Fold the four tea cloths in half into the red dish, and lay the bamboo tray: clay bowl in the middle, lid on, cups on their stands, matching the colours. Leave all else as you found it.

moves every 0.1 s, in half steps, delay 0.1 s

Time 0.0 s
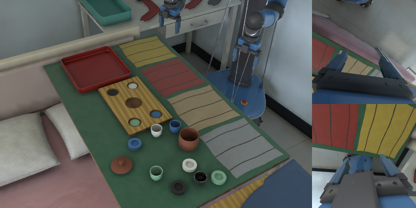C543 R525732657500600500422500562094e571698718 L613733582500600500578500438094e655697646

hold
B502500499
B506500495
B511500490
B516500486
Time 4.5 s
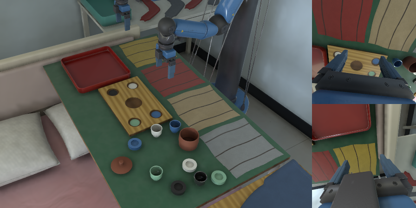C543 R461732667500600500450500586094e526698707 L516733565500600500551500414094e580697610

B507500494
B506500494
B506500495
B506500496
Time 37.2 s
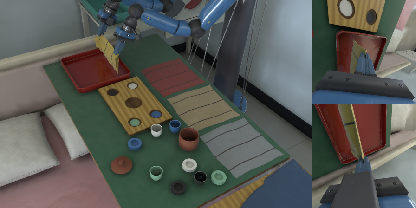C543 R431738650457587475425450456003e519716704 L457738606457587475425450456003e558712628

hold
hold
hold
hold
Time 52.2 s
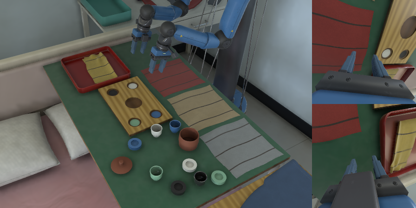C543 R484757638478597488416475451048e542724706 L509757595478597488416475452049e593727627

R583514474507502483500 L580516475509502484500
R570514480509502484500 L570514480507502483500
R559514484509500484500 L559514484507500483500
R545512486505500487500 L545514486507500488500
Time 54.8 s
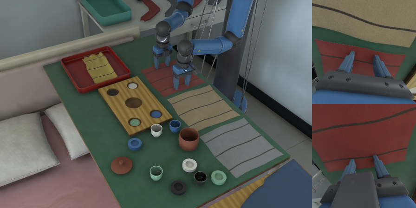C543 R516772629500600500413500451055e547724702 L540772586499600500413499451055e606728630

L500506500
R500508500
R500508500500500500494 L500506500502500501490
hold
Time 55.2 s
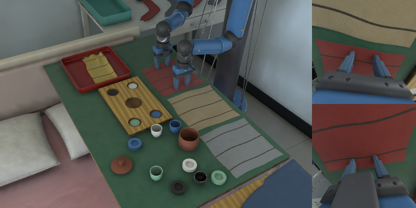C543 R516772629500600500413500451053e547724702 L540772586500600500413500451053e605728630

hold
R500506500500500500492 L500506500500500500495
hold
hold
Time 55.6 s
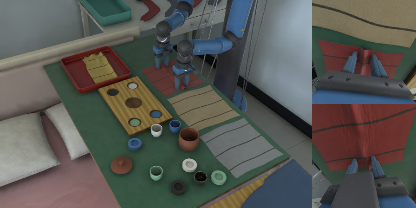C543 R516772629500600500413500451041e547724702 L540772586500600500413500451042e605728630

hold
R498508499500500500493 L500506500500500500492
hold
hold
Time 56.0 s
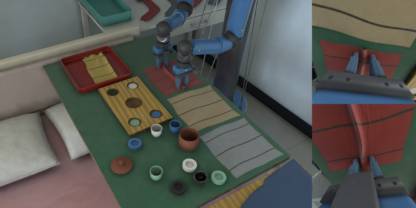C543 R516772629500600500413500451035e547724702 L540772586500600500413500451034e605728630

hold
R500506500498500499492 L500506500502500501493
hold
hold
hold
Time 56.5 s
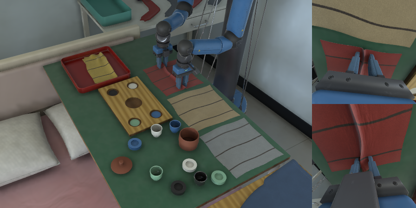C543 R516772629500600500413500451027e547724702 L540772586500600500413500451028e605728630

R498508499500500500493 L500506500500500500493
hold
hold
hold
R499508502500500500493 L498506499502500501492
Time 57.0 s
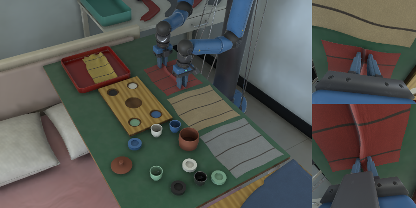C543 R516772629500600500413500451021e547724702 L540772586500600500413500451022e606728630

hold
hold
hold
R500508500501500498494 L498506499500500500494
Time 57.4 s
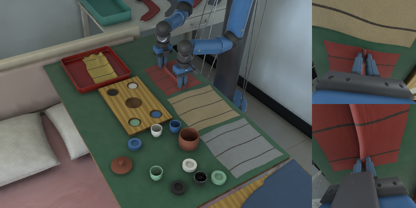C543 R516772629500600500413500451015e547724702 L540772586500600500413500451015e606728630

hold
hold
hold
R497508501500500500494
hold
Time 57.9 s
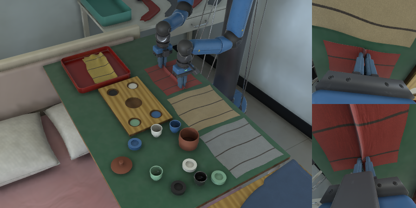C543 R516772629500600500413500451013e547724702 L540772586500600500413500451009e605728630

R499508502502500501494
R500508500502500501494
R500508500500500500494
hold
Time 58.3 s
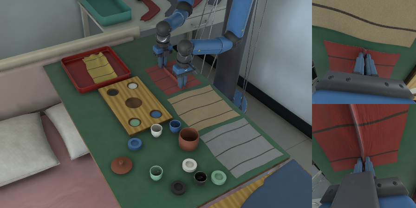C543 R516772629500600500413500451011e547724702 L540772586500600500413500451009e605728630

hold
R499508502503500499500
hold
hold
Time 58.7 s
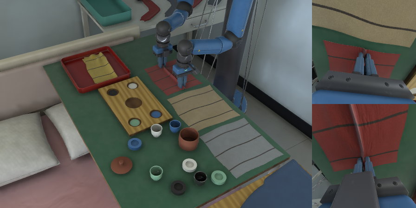C543 R516772629500600500413500451011e547724702 L540772586500600500413500451009e605728630

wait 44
R499502502 L500502500
R499498502500500500500 L500496500
R500492500499500502500 L500490500499500502495
R500486500 L500486500
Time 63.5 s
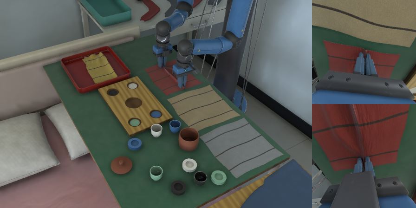C543 R516772629500600500413500451011e547724702 L540771586500600500413500451008e606728630

R502482501499500502500 L502484501499500502493
R500482500 L500482500
R500482500499500502500 L500482500
R498480499 L500480500499500502500
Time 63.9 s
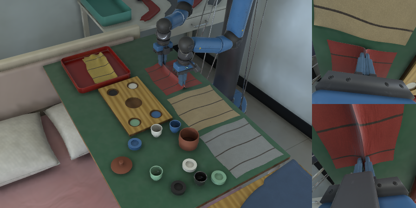C543 R516768629499600499413499451011e547724702 L540768586498600499413498451003e606728630

R500478500499500502500 L498478499
R500476500499500502500 L500476500499500502500
R498474499498500506500 L498474499498500506500
R496472498496500509500 L496472498494500508500
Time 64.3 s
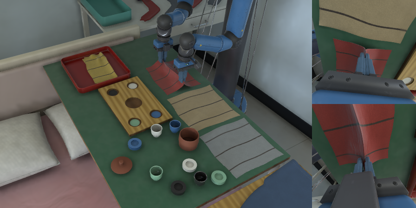C543 R516763629497600498413496451011e547724702 L540763586496600498413496451003e605728630

R496470498493500510500 L496470498493500510500
R496468500493500512500 L496468498493500512500
R494466499493500512500 L494464499493500512500
R492464499493500512500 L492464499493500512500
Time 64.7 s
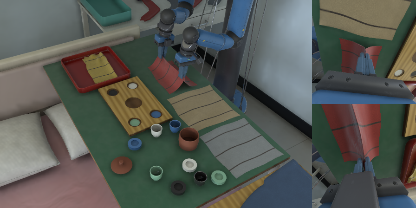C543 R515756629488599493414486451011e548724703 L539756586488599493414486451003e607728631

R490464498494500515500 L490464498492500514500
R490464498494500515500 L488464497492500514500
R487466499493500512500 L486466498495500513500
R483466499493500512500 L483468499495500513500
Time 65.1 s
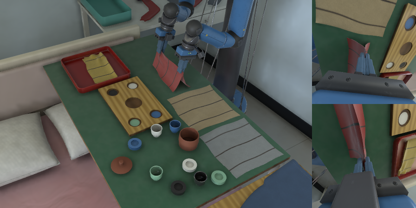C543 R512748628478597488416475452011e549725704 L537748585478597488416475453003e608728632

R471466501493500510500 L474466500493498510500
R461464501493500510500 L462464501493498510500
R450464500495498511500 L451464503493500510500
R443466502495498511500 L444466504493500510500
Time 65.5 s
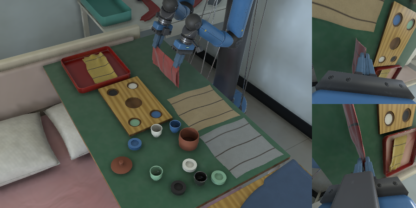C543 R505740628471594483418466453011e549725703 L530740586470594483419466453003e606728630

R436468503493500510500 L437468506495500511500
R430470505493500510500 L432470506495500511500
R428476506495500511500 L430476505493498510500
R430484507495500511500 L432482506493498510500
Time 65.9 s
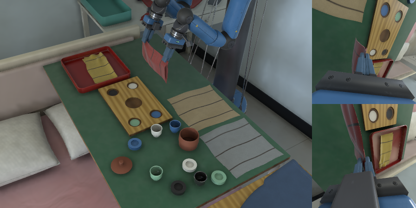C543 R491733629464591479422458454011e544723701 L516733587463591479422458455003e597727627

R431492508494500508500 L433490509496500509500
R433496511495500507500 L434496511497500507500
R433498515498500506500 L433498515498500506500
R429498518498500506500 L429498518498500506500
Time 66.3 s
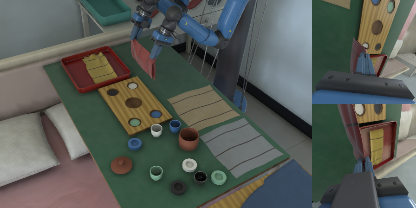C543 R475731631459588476424452456011e540722701 L500731589458588476424452455003e588726625

R427498519 L427498519498500506500
R425498523498500504500 L426500521498500506500
R425498523498500506500 L425500523498500506500
R426498521496500505500 L425498523496500505500
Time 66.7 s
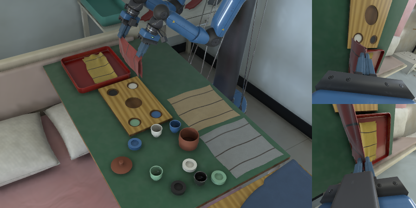C543 R459731636456586474426449456011e533721701 L484731593455586474426449456003e578722625

R427500519496500505500 L427496519
R428498517498500506500 L428498515498502506500
R432498512498500506500 L432498512
R436498508 L436498508498500506500
